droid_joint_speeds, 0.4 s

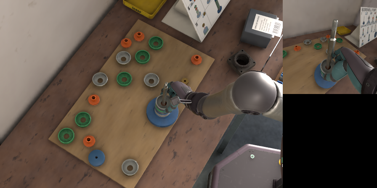R joints -12 53 -20 118 29 -29 56, 543 -106 108, 47 16 -87, 32 -95 0, 37, tips 15 8 124, 15 75 125, 7 45 63, -10 42 56, -22 41 51. Torso joints 786. Camera 515 514 1500, 7 -41 -91, -98 -20 1

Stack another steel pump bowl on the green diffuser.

[-0.01, 0.01, 0.00, -0.01, 0.02, 0.01, -0.01, 0.77, 0.000, 0.000, 0.000, 0.000, 0.000, 0.000, 0.000, 0.000, 0.000, 0.000, 0.000, 0.000, 0.000, 0.000, 0.000, 0.000]
